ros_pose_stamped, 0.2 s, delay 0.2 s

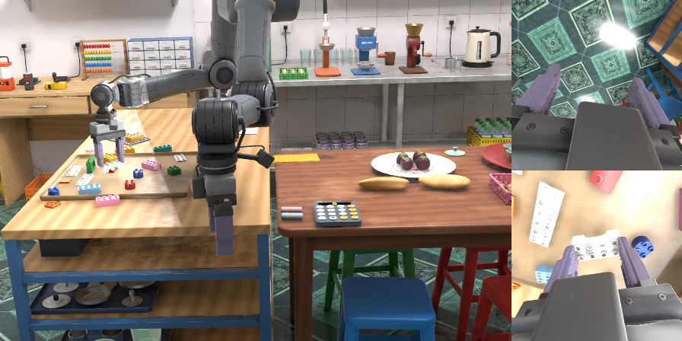R 432 -205 917, 1 0 -100, -90 -43 -1, 57. L 203 737 1044, 0 0 -100, 0 -100 0, 94. Base. Camera 321 1832 1527, -16 -94 -31, -98 18 -3
right_pose: {position: {x: 0.4316, y: -0.2055, z: 0.9170}, orientation: {x: -0.846, y: 0.533, z: -0.003, w: 0.002}}
right_gripper: {position: 0.0567}
left_pose: {position: {x: 0.2031, y: 0.7370, z: 1.0438}, orientation: {x: -1.000, y: 0.000, z: 0.000, w: 0.000}}
left_gripper: {position: 0.0940}
base: {forward: 0.0000, left: 0.0000, turn_left: 0.000}

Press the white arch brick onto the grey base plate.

right_pose: {position: {x: 0.4217, y: -0.3000, z: 0.9240}, orientation: {x: -0.860, y: 0.511, z: -0.001, w: -0.001}}
right_gripper: {position: 0.0468}
left_pose: {position: {x: 0.2031, y: 0.7366, z: 1.0436}, orientation: {x: -1.000, y: 0.000, z: 0.000, w: 0.000}}
